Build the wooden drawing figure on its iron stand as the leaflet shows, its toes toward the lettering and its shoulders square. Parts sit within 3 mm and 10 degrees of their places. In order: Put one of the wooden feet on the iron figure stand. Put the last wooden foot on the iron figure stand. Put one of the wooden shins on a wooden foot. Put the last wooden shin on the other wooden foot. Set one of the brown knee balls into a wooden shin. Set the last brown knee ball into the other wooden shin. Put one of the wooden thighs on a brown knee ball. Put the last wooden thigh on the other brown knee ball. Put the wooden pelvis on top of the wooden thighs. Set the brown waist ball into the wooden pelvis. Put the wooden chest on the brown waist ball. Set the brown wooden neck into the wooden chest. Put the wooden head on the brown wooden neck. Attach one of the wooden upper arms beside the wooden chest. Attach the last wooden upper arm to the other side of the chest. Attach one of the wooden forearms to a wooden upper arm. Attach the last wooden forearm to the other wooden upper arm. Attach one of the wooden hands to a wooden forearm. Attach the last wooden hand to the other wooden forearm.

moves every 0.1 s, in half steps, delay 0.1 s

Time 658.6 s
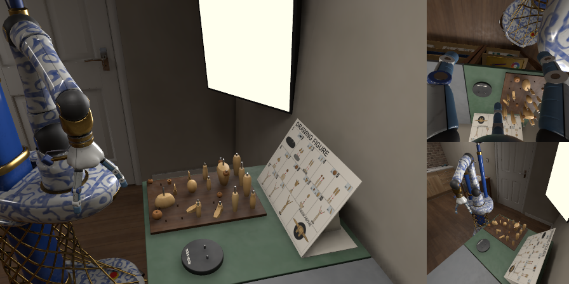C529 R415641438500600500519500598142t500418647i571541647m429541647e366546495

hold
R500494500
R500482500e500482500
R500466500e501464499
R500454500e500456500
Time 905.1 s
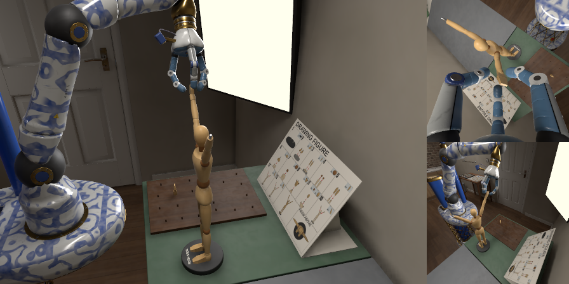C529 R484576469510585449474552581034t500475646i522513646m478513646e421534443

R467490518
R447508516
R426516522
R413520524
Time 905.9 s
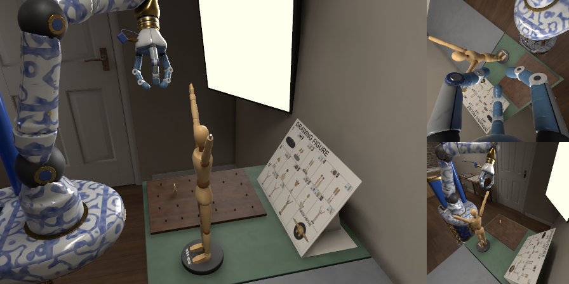C529 R457579478511585448474552581034t500475646i522513646m478512646e409531441

R485504505
R497500500
hold
hold
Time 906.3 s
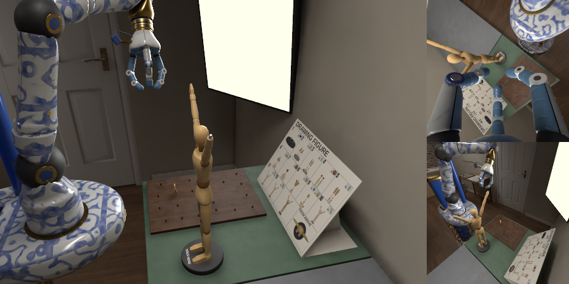C529 R453580479510585449474552581034t500475646i522513646m478512646e407530440

B500496500
B500486500
B500473500
B500463500
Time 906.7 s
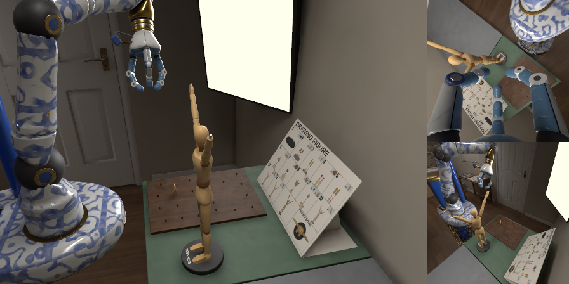C529 R454580475510585448474552581034t500475646i522513646m478512646e408530438

B500458500
B500460500
B500468500
B500480500
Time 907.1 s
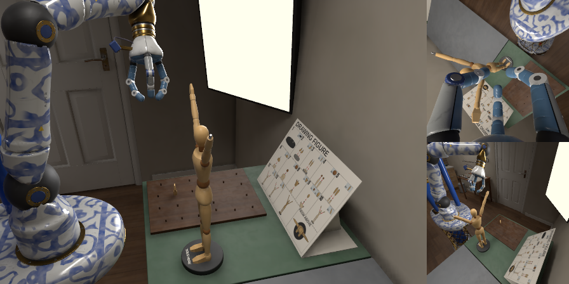C529 R458580457510585449474552581034t500475646i522513646m478512646e411530421

hold
hold
hold
hold
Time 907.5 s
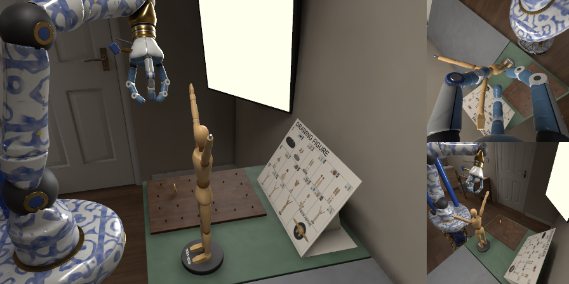C529 R458580455510585449474552581034t500475646i522513646m478512646e412530416

hold
hold
hold
hold
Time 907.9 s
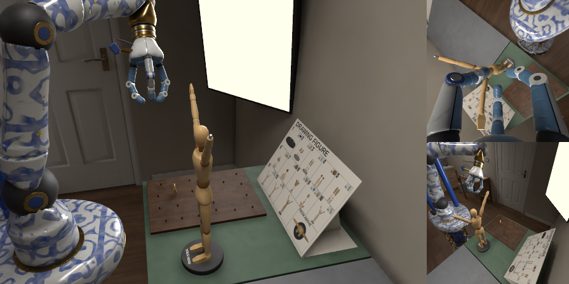C529 R459580455510585449474552581034t500475646i522513646m478512646e412530416

R500500506t500495500i504502500m496503500
R500504511
R501526523
R501552534504500501500i502501500m498501500
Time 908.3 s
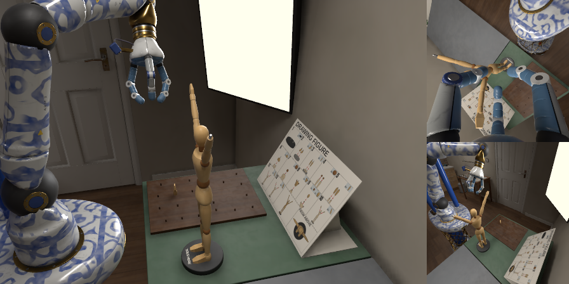C529 R459581457510585449474552581041t500471646i524514647m475515646e413530417

R500572544510502501500
R502584548513502501500
R502590551517502502500
R501592550518502501500
